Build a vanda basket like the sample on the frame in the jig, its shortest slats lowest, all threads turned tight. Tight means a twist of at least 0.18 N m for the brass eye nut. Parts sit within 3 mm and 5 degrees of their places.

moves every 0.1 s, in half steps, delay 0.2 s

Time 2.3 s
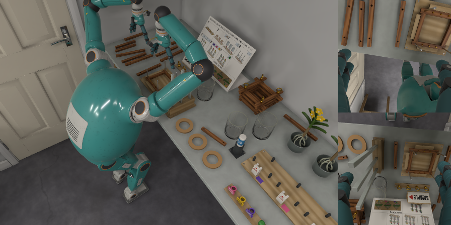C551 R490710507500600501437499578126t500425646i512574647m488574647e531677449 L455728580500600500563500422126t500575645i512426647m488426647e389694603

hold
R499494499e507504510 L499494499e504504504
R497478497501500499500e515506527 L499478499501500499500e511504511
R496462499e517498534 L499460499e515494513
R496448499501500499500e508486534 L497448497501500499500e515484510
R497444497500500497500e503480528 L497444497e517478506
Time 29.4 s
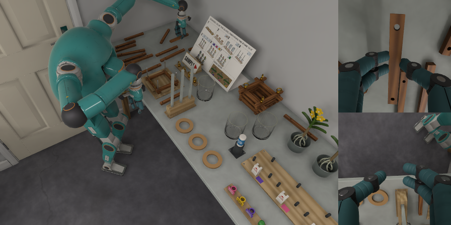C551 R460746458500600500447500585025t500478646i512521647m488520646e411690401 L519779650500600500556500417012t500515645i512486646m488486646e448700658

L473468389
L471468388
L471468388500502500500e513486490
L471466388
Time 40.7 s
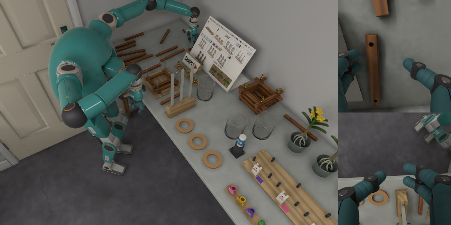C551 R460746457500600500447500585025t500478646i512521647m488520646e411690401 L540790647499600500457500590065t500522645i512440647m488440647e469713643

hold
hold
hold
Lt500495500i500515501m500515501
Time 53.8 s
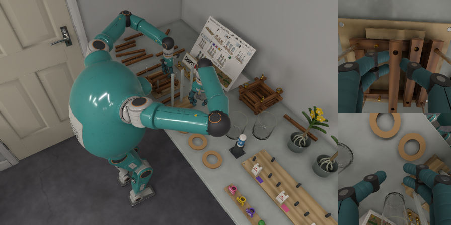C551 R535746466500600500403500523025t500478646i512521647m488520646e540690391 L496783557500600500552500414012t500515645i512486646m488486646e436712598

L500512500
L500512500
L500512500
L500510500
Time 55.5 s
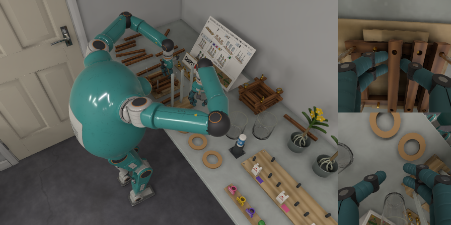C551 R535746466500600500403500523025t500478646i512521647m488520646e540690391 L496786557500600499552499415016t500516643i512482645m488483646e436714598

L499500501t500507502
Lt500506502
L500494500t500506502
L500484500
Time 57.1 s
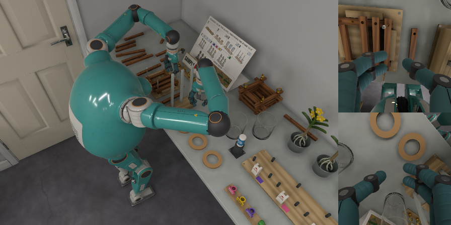C551 R535746466500600500403500523025t500478646i512521647m488520646e540690391 L503759529500600501555501416023t500521646i512481646m488481647e455699586

L509594463
L503588483
L500570494
L500548500
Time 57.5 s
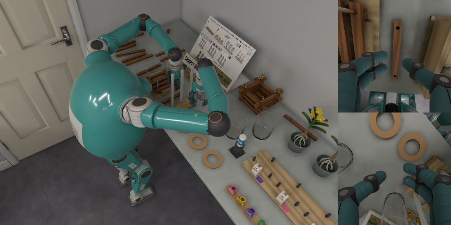C551 R535746466500600500403500523025t500478646i512521647m488520646e540690391 L505777520500600500556500417023t500521646i512481646m488481647e463710581

L500524500
L499510501
hold
hold
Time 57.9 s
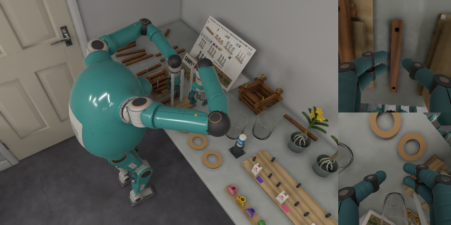C551 R535746466500600500403500523025t500478646i512521647m488520646e540690391 L505784520500600500556500417023t500521646i512481646m488481647e463714581

hold
L496510496t500502500i500498500m500498500
L493520493
L494530494
L497534497
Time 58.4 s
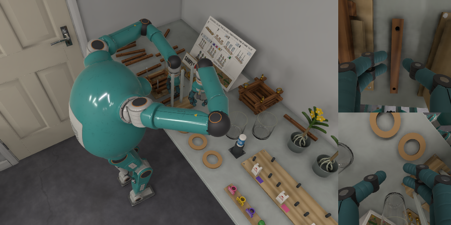C551 R535746466500600500403500523025t500478646i512521647m488520646e540690391 L504786519500600500556500417025t500522646i512480646m488480647e464715580

L499530499
L500518500
L500508500
hold
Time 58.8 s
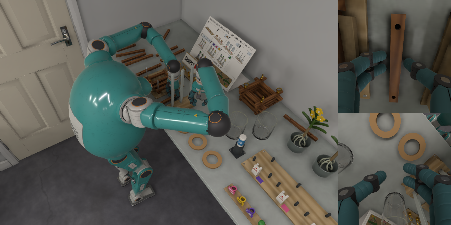C551 R535746466500600500403500523025t500478646i512521647m488520646e540690391 L504792519500600500556500417026t500522646i512479646m488479647e464719580

hold
Lt500495500i500504500m500504500
L500502500m500505500
Lt500494500i500504500m500505500
L499502501t500494500i500505500m500505500
Lt500494500m500505500
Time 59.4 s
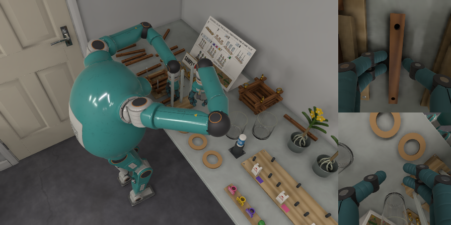C551 R535746466500600500403500523025t500478646i512521647m488520646e540690391 L504792519500600499556499417020t500519646i512482646m488482647e464719580

L499502501501498501500t500499500i500505500m500505500
Lt500493497i500504498m500504498
L499500501501500501500t500483492i500511495m500512495
L499490501t500473486i500517492m500518491
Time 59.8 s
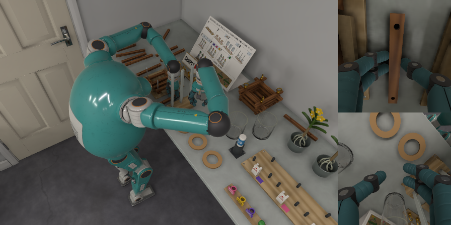C551 R535746466500600500403500523025t500478646i512521647m488520646e540690391 L504792519500600500557500418015t500517646i512485647m488485647e464719580

L500472500t500473485i500519491m500520490e500476500
L501444499i500520491m500521490e499458501
L501418501t500474486
L497402508
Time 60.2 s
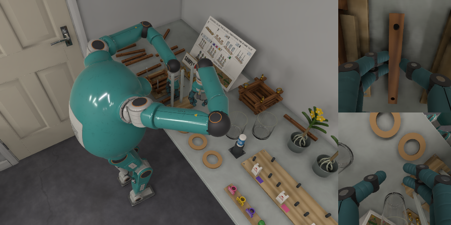C551 R535746466500600500403500523025t500478646i512521647m488520646e540690391 L504788519500600500557500418012t500514645i512485646m488486646e464714580

L493396518
L478408547500502500500
L466430576
L455456597499504501500
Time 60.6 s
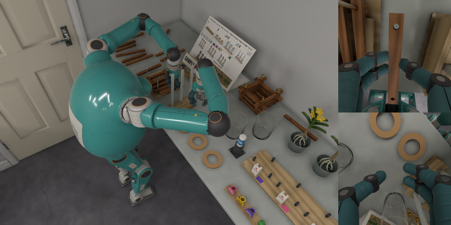C551 R535746466500600500403500523025t500478646i512521647m488520646e540690391 L503767522500600500556500417012t500514645i512485646m488486646e458702584

L453474606
L451486610501504501500
L451490607501504501500e396488540
L455496597501504501500e405490529
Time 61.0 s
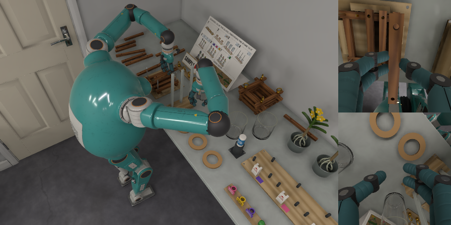C551 R535746466500600500403500523025t500478646i512521647m488520646e540690391 L493758543500600500555500416012t500514645i512485646m488486646e437698597

L463500582e421496519
L474506556500502500500e448500510
L487514530
L496510513
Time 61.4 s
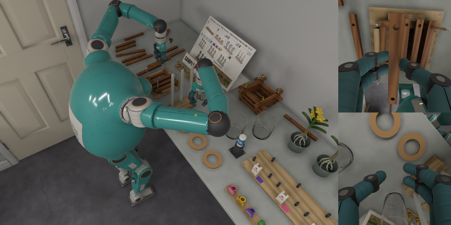C551 R535746466500600500403500523025t500478646i512521647m488520646e540690391 L484757564500600500552500415012t500514645i512485646m488486646e420697601

L500502503501500501500
L500500500
hold
L501502499
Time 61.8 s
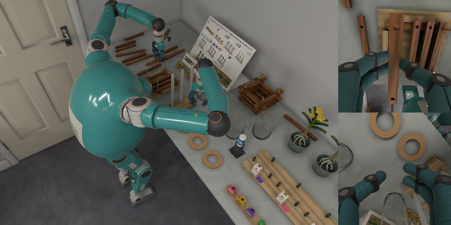C551 R535746466500600500403500523025t500478646i512521647m488520646e540690391 L483759565500600500552500415012t500514645i512485646m488486646e419698602

L504506490
L506512480501500501500
L509522472504500501500t500475487
L509536469
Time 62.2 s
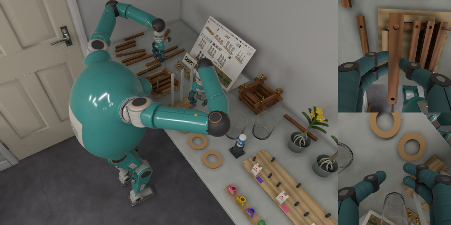C551 R535746466500600500403500523025t500478646i512521647m488520646e540690391 L484760564500600500552501415012t500514645i512485646m488486646e421698601

L506554480
L500568494
L500572500
L499568501
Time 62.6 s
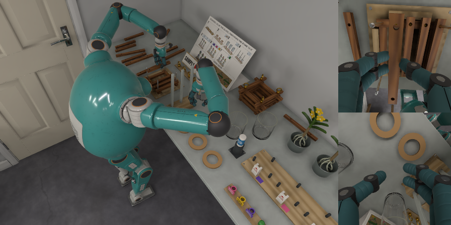C551 R535746466500600500403500523025t500478646i512521647m488520646e540690391 L485769559499600502552503415012t500514645i512485646m488486646e426704601

L500552500
L500534500
L500518500
L500508500
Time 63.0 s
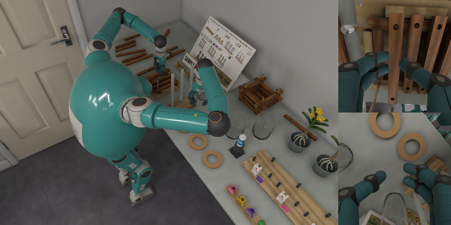C551 R535746466500600500403500523025t500478646i512521647m488520646e540690391 L485782559499600502552502415012t500514645i512485646m488486646e427710601

L500506500e504496499
L500510500
L500512500
L500512500
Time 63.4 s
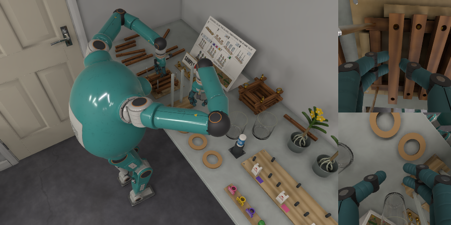C551 R535746466500600500403500523025t500478646i512521647m488520646e540690391 L485784559499600502552502415012t500514645i512485646m488486646e427711601

L500512500
L500512497
L500510497
Lt500477488i500522490m500523489
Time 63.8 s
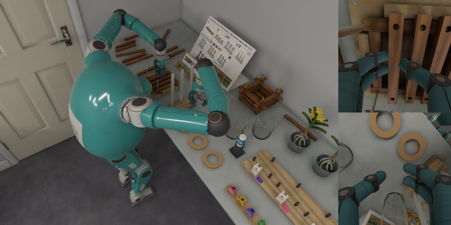C551 R535746466500600500403500523025t500478646i512521647m488520646e540690391 L485786559499600502552502415011t500514644i512485646m488485646e427712601

L500508497
hold
Lt500483493i500517493m500518493
Lt500494498i500506498m500506498
Lt500501500i500499500m500499500
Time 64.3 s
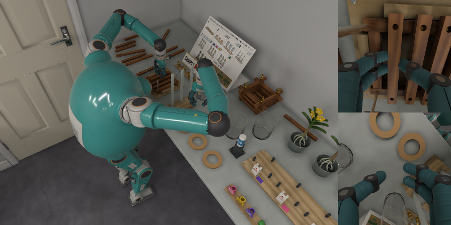C551 R535746466500600500403500523025t500478646i512521647m488520646e540690391 L485786559500600502552502415011t500513644i512485646m488485646e427712601

Lt500503500i500498500m500498500
Lt500504501i500498500m500498500
hold
Lt500505501m500500499
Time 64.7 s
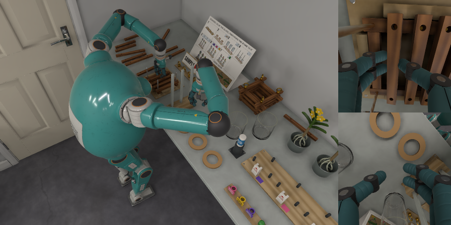C551 R535746466500600500403500523025t500478646i512521647m488520646e540690391 L485786559500600501552501415014t500513643i512481647m488482647e427712601

Lt500506501
Lt500507502
L499502499t500508503
L497500500t500508503
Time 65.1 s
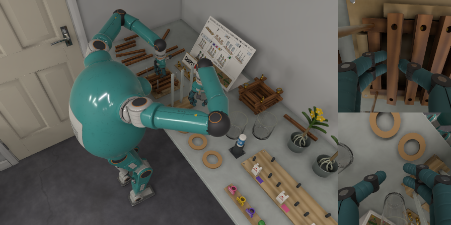C551 R535746466500600500403500523025t500478646i512521647m488520646e540690391 L485787559500600502552502415015t500513642i512481647m488481646e427712601

L499500499t500508503
L500500497
L500490497t500507502
L500474497497502500500t500507502
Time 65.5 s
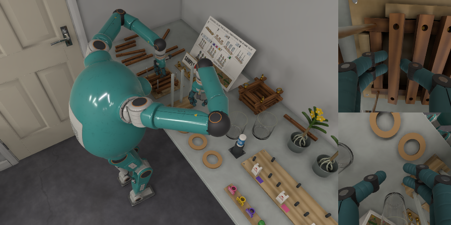C551 R535746466500600500403500523025t500478646i512521647m488520646e540690391 L485786560499600502552502415018t500516644i512481647m488482646e427711602

L501446499t500506502
L500422500499500499500t500502501m500499501
L497408506t500498500
L490406515m500499500
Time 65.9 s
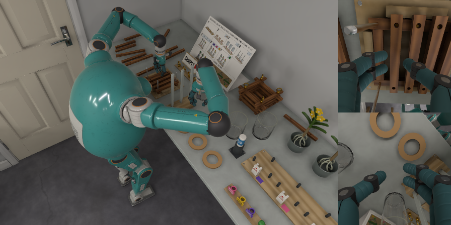C551 R535746466500600500403500523025t500478646i512521647m488520646e540690391 L485775559500600501552500414024t500523646i512481647m488481646e425706602

L474430542
L456462569499500501500e422470504
L444494589e402480504
L440512596
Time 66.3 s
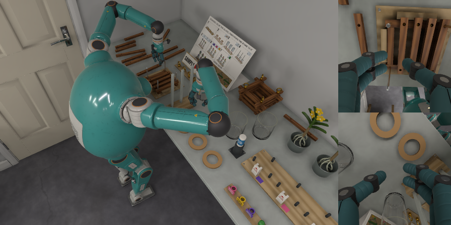C551 R535746466500600500403500523025t500478646i512521647m488520646e540690391 L479760568500600500552500414022t500520646i512481647m488481646e413698602

L437526599
L437528599
L437530596
L437530596
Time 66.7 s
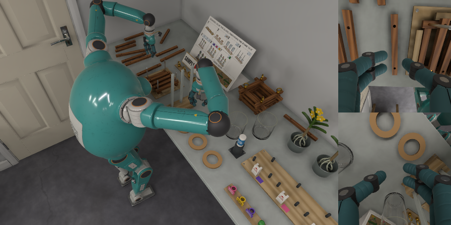C551 R535746466500600500403500523025t500478646i512521647m488520646e540690391 L466765589500600500552500414022t500520646i512481647m488481646e393696601

L437528596
L437528596
L440530596501502501500
L440530596
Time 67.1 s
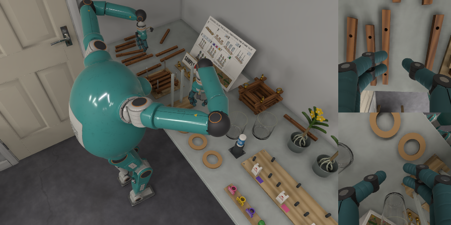C551 R535746466500600500403500523025t500478646i512521647m488520646e540690391 L453771610500600499552499414022t500520646i512481647m488481646e382695598

L437528596
L437528596
L437530596
L440530593
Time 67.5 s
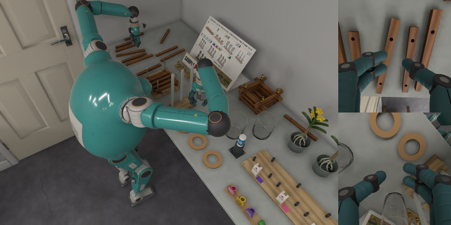C551 R535746466500600500403500523025t500478646i512521647m488520646e540690391 L440777631500600499551500414022t500520646i512481647m488481646e378696597

L446526584e513514507
L454522570e517512509
L469514551
L480510528
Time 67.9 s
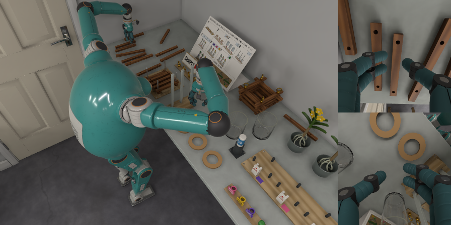C551 R535746466500600500403500523025t500478646i512521647m488520646e540690391 L429783650501600500551499414022t500520646i512481647m488481646e381699599

L490502513
hold
hold
hold
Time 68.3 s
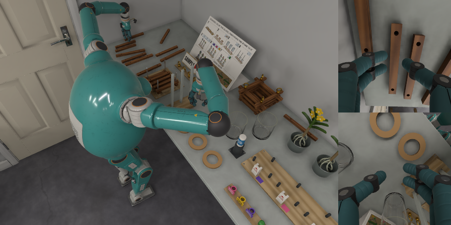C551 R535746466500600500403500523025t500478646i512521647m488520646e540690391 L426784654500600500551500414022t500520646i512481647m488481646e382700599

L493510496t500502500i500498500m500498500
L487520493500502500500
L487530493m500499500
L489536494
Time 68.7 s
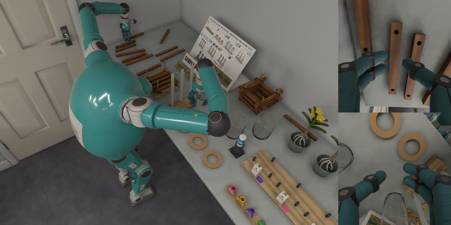C551 R535746466500600500403500523025t500478646i512521647m488520646e540690391 L425786653500600500551500414025t500521646i512480647m488479646e381701599

L494532497
L499520499
L500510500
hold
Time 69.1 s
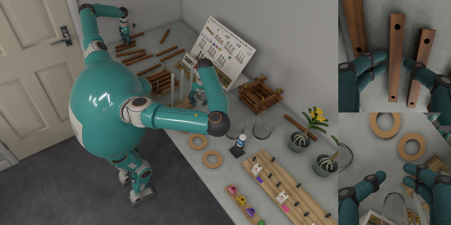C551 R535746466500600500403500523025t500478646i512521647m488520646e540690391 L423792652500600500550500414026t500522645i512479647m488479646e381702599

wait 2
L500502500t500495500i500505500m500505500
hold
Lt500495500i500505500m500505500
Lt500495500i500505500m500505500
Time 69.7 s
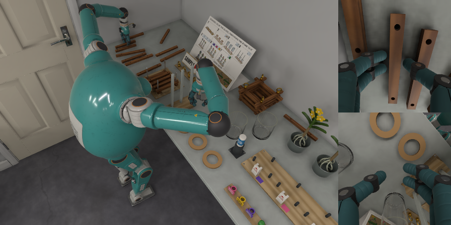C551 R535746466500600500403500523025t500478646i512521647m488520646e540690391 L423792652501600500550500414019t500519645i512483647m488483647e381702599

Lt500495500i500505500m500505500
Lt500499500i500502500m500501500
Lt500490496i500507497m500507497
L499502501t500480490i500515493m500515493
L500492500t500472485i500520490m500520490
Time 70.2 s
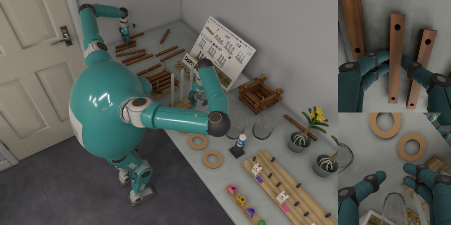C551 R535746466500600500403500523025t500478646i512521647m488520646e540690391 L423792652501600500550500414015t500518646i512485647m488485647e381702599

L501478499t500474486
L511468486i500520491m500520491
L523466469
L539466448
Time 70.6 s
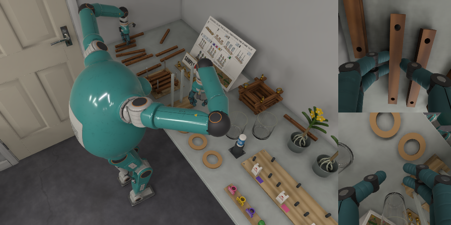C551 R535746466500600500403500523025t500478646i512521647m488520646e540690391 L424789652500600500550500414012t500515645i512486646m488486646e380700599

L551470430
L559472417
L563470413500498500500
L564468411
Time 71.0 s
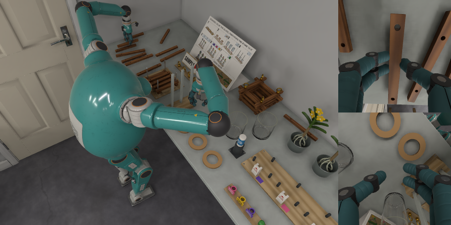C551 R535746466500600500403500523025t500478646i512521647m488520646e540690391 L432782639500600500550500414012t500515645i512486646m488486646e377696597

L564470411
L564470411
L566470410
L564470411e537502514
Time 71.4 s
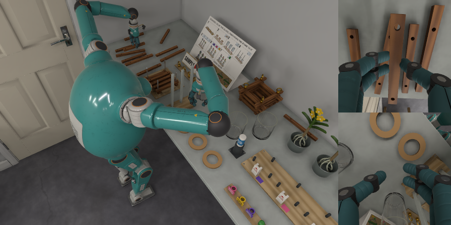C551 R535746466500600500403500523025t500478646i512521647m488520646e540690391 L446776619500600501551501414012t500515645i512486646m488486646e379695597

L564470411497498500500e545500514
L564468411
L566470410
L564468411
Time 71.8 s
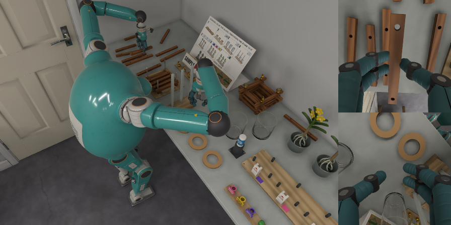C551 R535746466500600500403500523025t500478646i512521647m488520646e540690391 L459769600500600500552500414012t500515645i512486646m488486646e388696600

L563470413
L557474421
L547478434
L533484454
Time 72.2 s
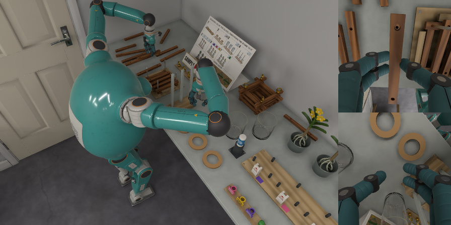C551 R535746466500600500403500523025t500478646i512521647m488520646e540690391 L474762579500600500552500414012t500515645i512486646m488486646e404698603

L520490472e527494499
L509496489
hold
L500502500
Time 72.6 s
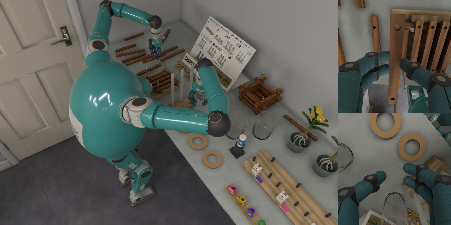C551 R535746466500600500403500523025t500478646i512521647m488520646e540690391 L479759572500600500552500414012t500515645i512486646m488486646e411697602

L500500500
hold
L501502493500498500500
L504506487503498500500
L507508482
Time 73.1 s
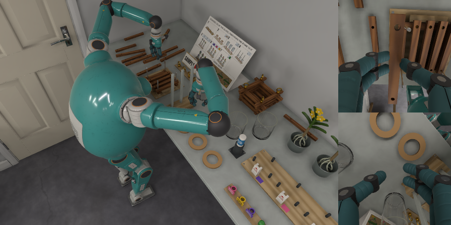C551 R535746466500600500403500523025t500478646i512521647m488520646e540690391 L479759572500600500552500414012t500515645i512486646m488486646e412697602

L509510477501500501500
L506510480501498501500
L504510487
L501508493
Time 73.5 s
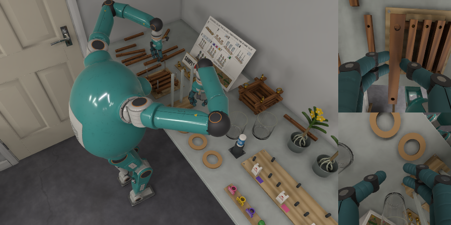C551 R535746466500600500403500523025t500478646i512521647m488520646e540690391 L480761568499600501553502415012t500515645i512486646m488486646e416699602

hold
L500506500
L500510500
L500514500
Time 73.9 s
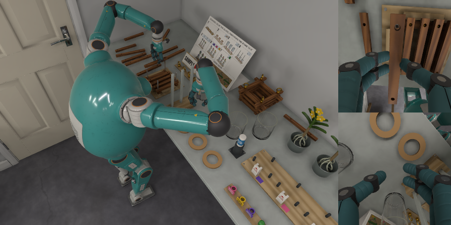C551 R535746466500600500403500523025t500478646i512521647m488520646e540690391 L481762566499600502553502415012t500515645i512486646m488486646e417699602

L500514500
L500514500
L500512500
hold
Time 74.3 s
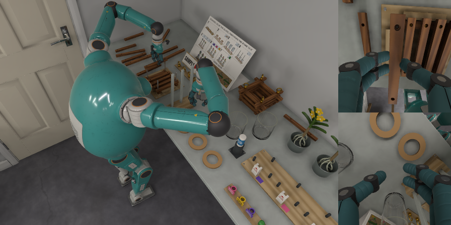C551 R535746466500600500403500523025t500478646i512521647m488520646e540690391 L481765566499600502553502415012t500515645i512486646m488486646e417701602

L500502500
hold
hold
L500508500
L500520500
